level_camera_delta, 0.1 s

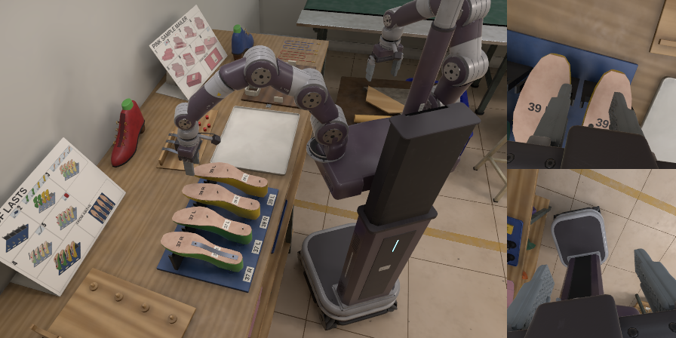R 454 836 1205, 0 100 0, 97 0 25, 94. L -251 930 844, -8 100 0, 20 2 98, 45. Base. Camera 1946, -3 75 66, 100 4 0

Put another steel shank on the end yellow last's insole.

R500500500 L480508562501499501500
